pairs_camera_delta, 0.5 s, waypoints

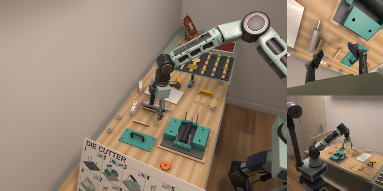R 61 73 1032, -10 73 68, 32 67 -67, 98. Base. Camera 1657, -4 -76 -65

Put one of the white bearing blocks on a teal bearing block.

position x=-115 y=-42 z=+78 rotation rx=-3.4 ry=+19.6 rz=+27.3 | base forward=+0 left=+0 turn_left=+0.0
